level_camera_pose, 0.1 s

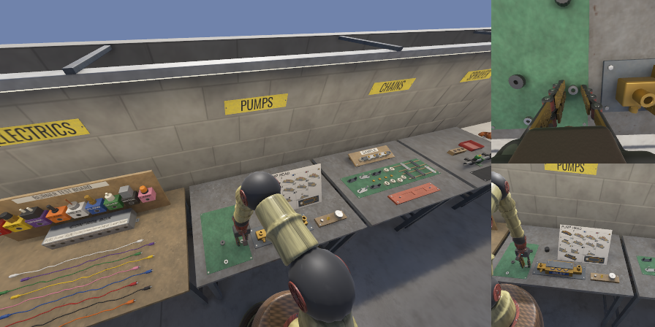R -20 1037 399, 0 100 0, 96 0 29, 34. Base. Camera 1057, 0 69 72, 100 0 0
R495759350500600500596500529034 B500500500

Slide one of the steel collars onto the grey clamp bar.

R495759350500600500596500529016
